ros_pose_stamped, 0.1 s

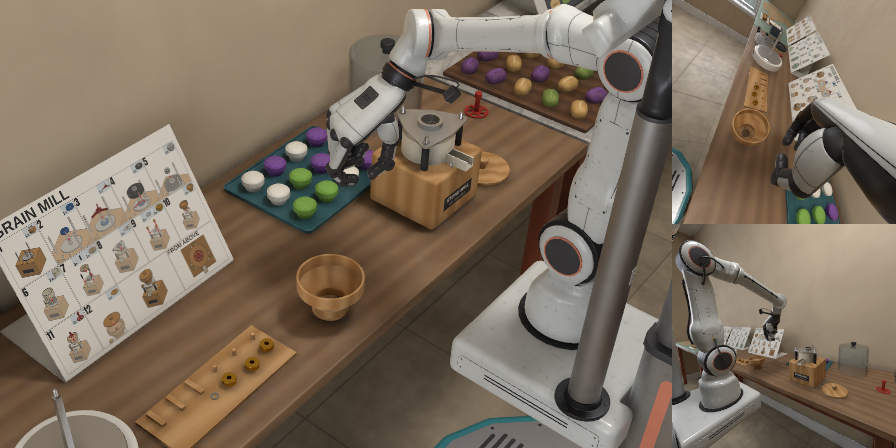R 460 99 225, 0 -2 -100, 37 93 -2, 6, tips 25 47 155, 25 87 156, 8 62 105, -14 57 94, -30 55 84. Base. Camera -419 1211 1275, 50 -59 -63, -76 -65 1
pose: {position: {x: 0.4603, y: 0.0994, z: 0.2255}, orientation: {x: 0.189, y: 0.982, z: -0.008, w: 0.003}}
gripper: {position: 0.0065}
thumb: {thumb_x: 0.0247, thumb_y: 0.0466, thumb_z: 0.1549}
index: {index_x: 0.0252, index_y: 0.0872, index_z: 0.1564}
middle: {middle_x: 0.0085, middle_y: 0.0615, middle_z: 0.1050}
ring: {ring_x: -0.0142, ring_y: 0.0570, ring_z: 0.0935}
little: {little_x: -0.0302, little_y: 0.0555, little_z: 0.0843}
base: {forward: 0.0000, left: 0.0000, turn_left: 0.000}

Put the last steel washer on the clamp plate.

pose: {position: {x: 0.4574, y: 0.1424, z: 0.2185}, orientation: {x: 0.111, y: 0.994, z: 0.001, w: -0.001}}
gripper: {position: 0.0064}
thumb: {thumb_x: 0.0248, thumb_y: 0.0465, thumb_z: 0.1549}
index: {index_x: 0.0251, index_y: 0.0870, index_z: 0.1563}
middle: {middle_x: 0.0083, middle_y: 0.0616, middle_z: 0.1052}
ring: {ring_x: -0.0144, ring_y: 0.0576, ring_z: 0.0933}
little: {little_x: -0.0298, little_y: 0.0556, little_z: 0.0840}
base: {forward: 0.0002, left: 0.0000, turn_left: 0.000}
